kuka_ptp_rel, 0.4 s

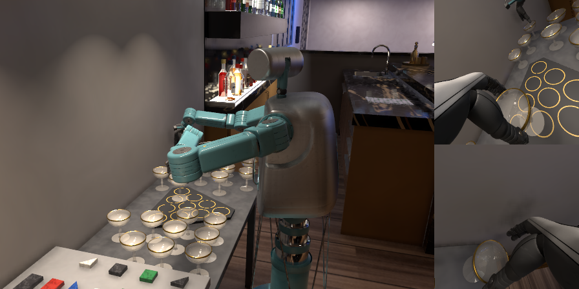R joints 66 34 -43 59 22 -76 59, 668 -424 139, 0 0 -100, 70 -71 0, 96, tips 15 -12 123, 21 106 124, 4 106 125. L joints 86 45 -86 125 51 -67 52, 461 97 199, 0 0 -100, -84 54 0, 81, tips 16 1 125, 21 -95 126, 4 -95 125. Torso joints 268. Base. Camera -66 1378 783, 26 -91 -31, -96 -28 1

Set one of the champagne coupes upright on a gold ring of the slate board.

L: PTP_REL {A1 -3.21, A2 -14.98, A3 -3.34, A4 -0.09, A5 -8.72, A6 -6.66, A7 9.40}
L: GRIP(66.1)
